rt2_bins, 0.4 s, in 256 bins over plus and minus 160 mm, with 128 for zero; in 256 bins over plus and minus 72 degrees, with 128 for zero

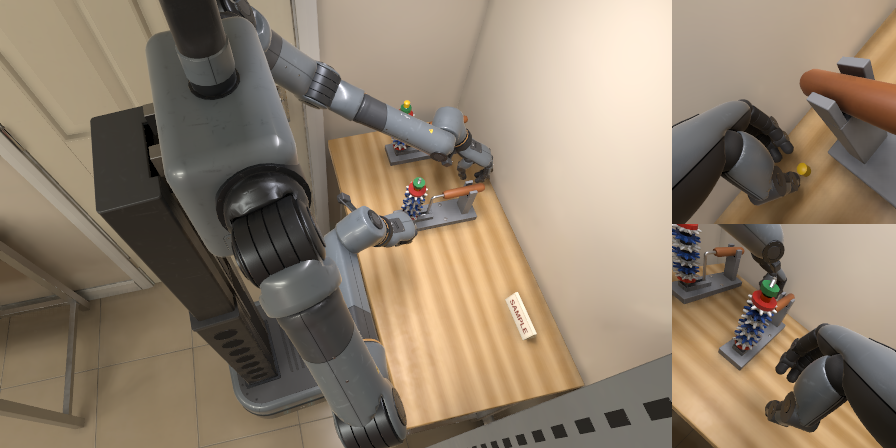R 331 -48 169, -2 15 -99, 99 11 -1, 34, tips 17 22 124, 26 72 125, 6 72 125, -13 40 66. L 651 114 53, 1 0 -100, -92 39 0, 22, tips 16 -27 123, 25 -67 125, 6 -66 124, -13 -40 67. Base. Camera 72 -495 1129, 13 47 -87, 95 -30 -2

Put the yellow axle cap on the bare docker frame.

0 128 128 128 128 128 128 164 128 128 128 128 128 128 128 128 128 128 128 128 128 126 105 128 128 128 195 128 128 128 128 128 128 128 128 128 128 128 128 128 128 128
